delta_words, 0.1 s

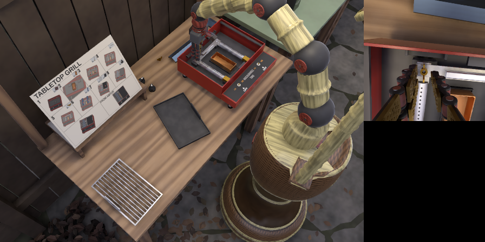R 76 1291 1133, 0 100 0, 53 0 85, 22. Base. Camera 2218, 0 87 50, 100 0 0

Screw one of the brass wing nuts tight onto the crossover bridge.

R left 1 down 1 ccw 30 B500500500
